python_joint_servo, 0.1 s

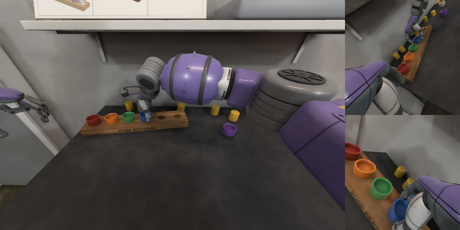R joints 134 7 -91 76 -111 64 -132, 631 116 48, 0 0 -100, 89 45 0, 43, tips 15 16 124, 24 75 126, 7 74 126, -10 43 56. L joints 106 89 -47 96 109 -78 -26, 477 425 122, -1 0 -100, -81 58 1, 67, tips 15 -6 125, 24 -87 125, 6 -88 125, -10 -40 66. Torso joints 235. Base. Head 0 35. Camera 224 0 333, 82 0 -57, 0 -100 0
right.servo_j([2.334, 0.122, -1.592, 1.321, -1.933, 1.122, -2.303])
right.gripper.move(0.043)
right.move_thumb(0.015, 0.016, 0.124)
right.move_index(0.024, 0.075, 0.126)
right.move_middle(0.007, 0.074, 0.126)
right.move_ring(-0.010, 0.043, 0.056)
left.servo_j([1.849, 1.555, -0.818, 1.684, 1.901, -1.368, -0.458])
left.gripper.move(0.067)
left.move_thumb(0.015, -0.006, 0.125)
left.move_index(0.024, -0.087, 0.125)
left.move_middle(0.006, -0.088, 0.125)
left.move_ring(-0.010, -0.040, 0.066)
torso.move(0.235)
base.move(0.000, 0.000, 0.000)
head.move(0.001, 0.612)

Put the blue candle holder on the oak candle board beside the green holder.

right.servo_j([2.333, 0.122, -1.593, 1.320, -1.933, 1.122, -2.303])
right.gripper.move(0.048)
right.move_thumb(0.015, 0.013, 0.124)
right.move_index(0.024, 0.078, 0.126)
right.move_middle(0.007, 0.076, 0.126)
right.move_ring(-0.010, 0.042, 0.056)
left.move_index(0.024, -0.088, 0.125)
left.move_middle(0.006, -0.087, 0.125)
